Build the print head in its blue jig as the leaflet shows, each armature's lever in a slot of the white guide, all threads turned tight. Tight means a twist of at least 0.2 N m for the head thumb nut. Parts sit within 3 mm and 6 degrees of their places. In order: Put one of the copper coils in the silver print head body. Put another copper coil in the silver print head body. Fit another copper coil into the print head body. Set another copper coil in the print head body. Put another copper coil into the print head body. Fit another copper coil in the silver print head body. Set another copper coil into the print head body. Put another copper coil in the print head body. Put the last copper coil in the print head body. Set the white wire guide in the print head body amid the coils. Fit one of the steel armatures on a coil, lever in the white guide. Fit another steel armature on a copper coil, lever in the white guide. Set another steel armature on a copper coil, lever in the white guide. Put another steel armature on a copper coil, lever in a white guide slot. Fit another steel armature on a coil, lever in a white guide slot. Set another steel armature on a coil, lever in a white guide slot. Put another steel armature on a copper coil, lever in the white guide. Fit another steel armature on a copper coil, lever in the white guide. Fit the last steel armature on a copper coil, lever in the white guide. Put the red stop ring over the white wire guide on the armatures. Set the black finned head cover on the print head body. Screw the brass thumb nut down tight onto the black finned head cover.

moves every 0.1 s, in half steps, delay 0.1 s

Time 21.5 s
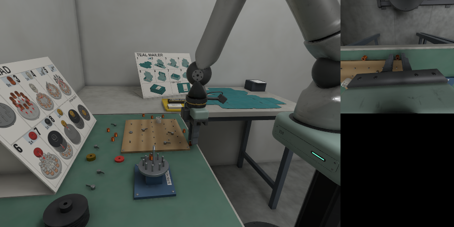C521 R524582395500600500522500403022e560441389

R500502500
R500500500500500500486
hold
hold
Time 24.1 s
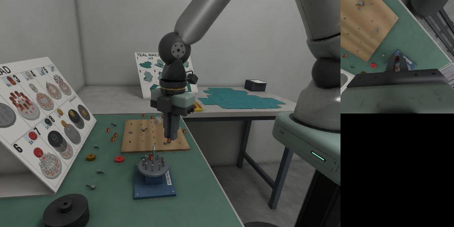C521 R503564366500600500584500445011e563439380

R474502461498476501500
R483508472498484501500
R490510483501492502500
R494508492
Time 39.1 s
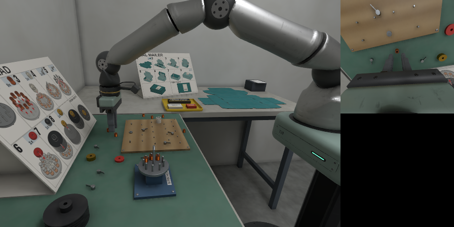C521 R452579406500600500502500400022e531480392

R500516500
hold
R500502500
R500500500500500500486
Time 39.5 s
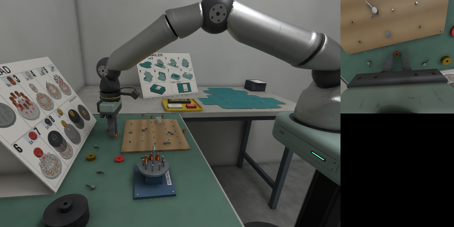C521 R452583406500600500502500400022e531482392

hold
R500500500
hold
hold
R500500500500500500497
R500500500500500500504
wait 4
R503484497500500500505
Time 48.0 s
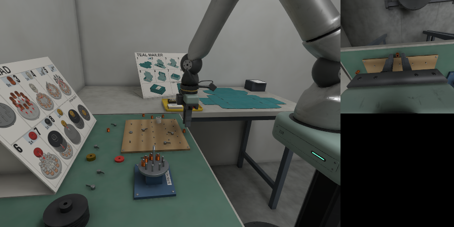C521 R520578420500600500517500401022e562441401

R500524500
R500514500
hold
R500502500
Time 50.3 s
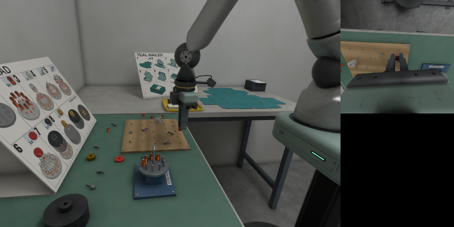C521 R513569393500600500530500405011e566437386

R471480397500484500500
R471484397500486500500e500508450
R470488399498486501500e496512451
R473496409498488501500e491516460
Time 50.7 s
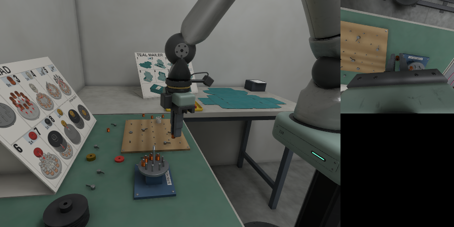C521 R506564370500600500541500409011e566438375

R476502427500490500500e486516469
R483508453500494500500
R489510476498496501500
R494508492
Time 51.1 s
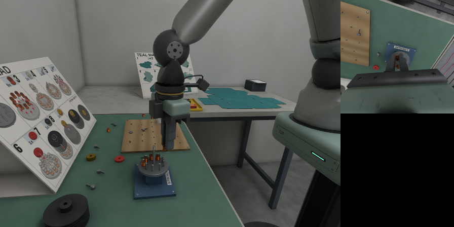C521 R501564354500600500548500412011e563441367

R497504497
hold
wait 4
R500502500
R500504500
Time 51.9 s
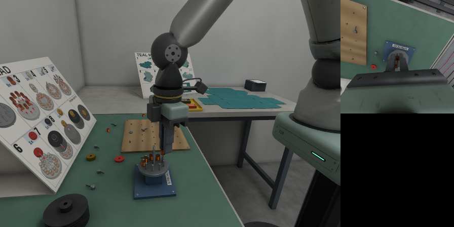C521 R501565353500600500549500413011e562442367

R500506500
R502506499
R502508499
R500508500
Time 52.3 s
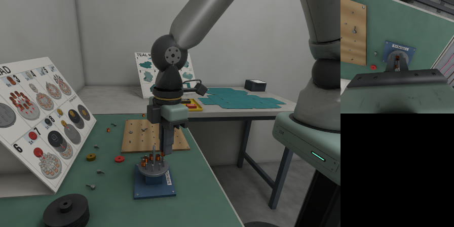C521 R501567353500600500549500413011e562442367

hold
hold
hold
R500506500
R500512500
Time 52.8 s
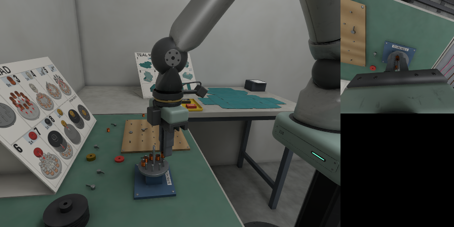C521 R501568353500600499549500413011e561443367

R500514500
R500510500500500500510
R500504500502500499506
hold
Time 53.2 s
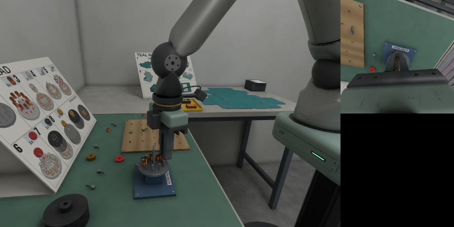C521 R501570353500600499549499413021e560444366

hold
hold
hold
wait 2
R500486500
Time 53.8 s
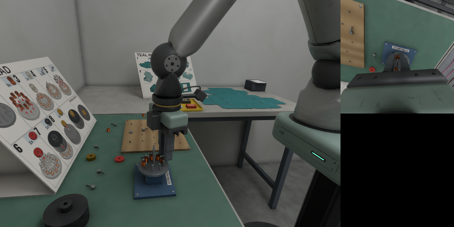C521 R501570353500600500549500413017e560444366

R494472507498498501505
R472472530498496501500
R449480553500492500500
R436492568502488499500
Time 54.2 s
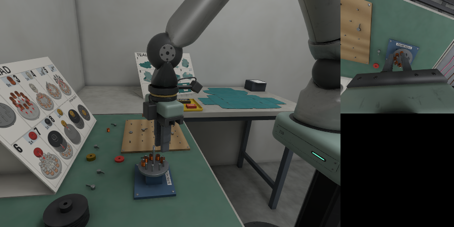C521 R496565357500600500551500414022e560443369

R433498571500488500500
R431502572500488500500
R431504572500488500500
R431506570501488502500
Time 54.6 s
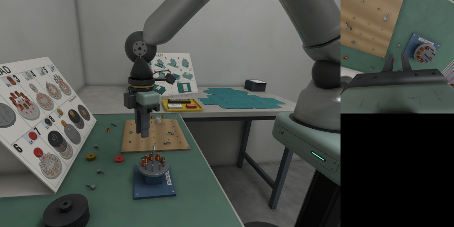C521 R481565373501600500559500419022e553448377

R431508572501488502500
R431510572500488500500
R431512572500490500500
R431514570501490502500
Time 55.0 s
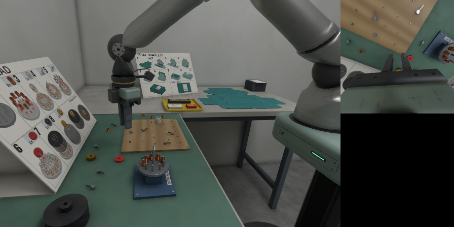C521 R466567389501600500566500425022e544458386

R432516570501488502500
R434518569500488500500
R436520568500490500500
R446522557499490503500
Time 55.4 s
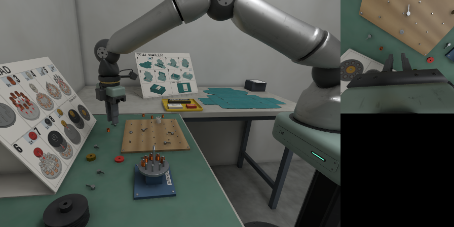C521 R451570405501600500572499431022e535474395

R458522543499492503500
R473518527
R486514513
R494506505
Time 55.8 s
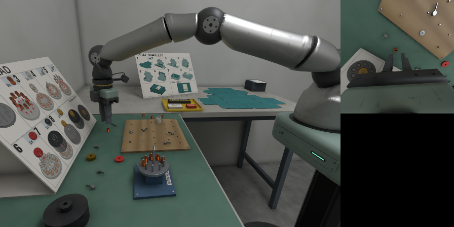C521 R443575413500600500575500434022e529490401

R498504501500498500500
hold
R500500500
hold
hold
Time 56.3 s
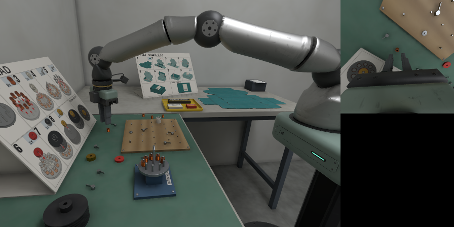C521 R443575414500600500576500435022e529492401

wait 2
R500510500
R499520498
R499528498
R500530500
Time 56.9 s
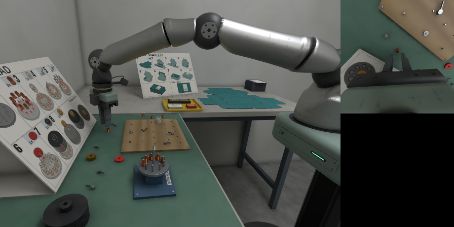C521 R443578413500600500576500435022e528493401

R500524500
R500514500
hold
hold
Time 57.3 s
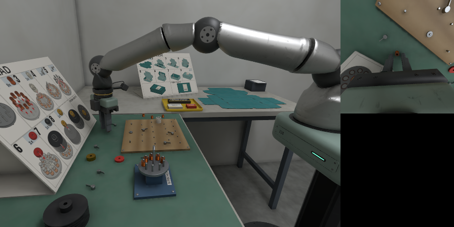C521 R443583413500600500576500435022e528496401

R500500500500500500486
hold
hold
hold
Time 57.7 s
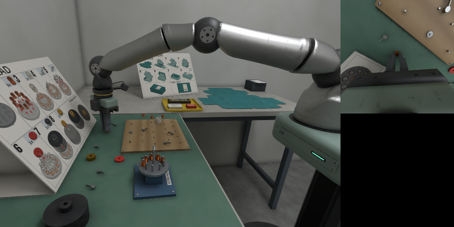C521 R443583413500600500576500435011e528496401

hold
R500502500500500500497
R500502500500500500497
R500502500500500500497
hold
R500498500
R501486497
R505472491
R520464467
R536462438
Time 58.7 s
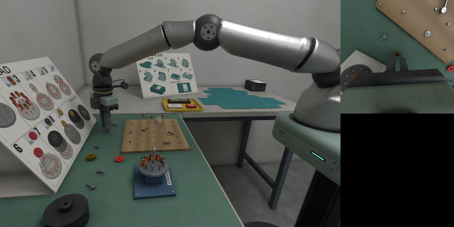C521 R443580413500600500576500435011e528493401

R546464421
R549470419
R549474419
R550476416
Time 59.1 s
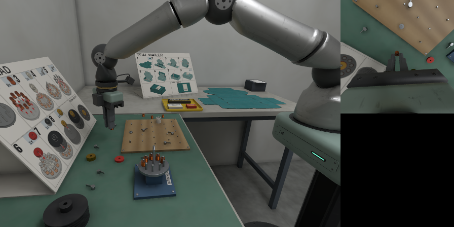C521 R453572397500600500576500435011e534474393

R550478416
R550480416
R552482415e532458449
R553484417e533462450
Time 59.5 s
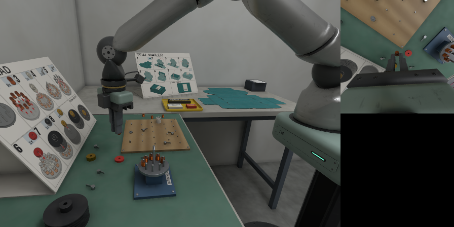C521 R464567378500600500576500435011e541462383

R552486415
R551488418
R553490417
R553492422
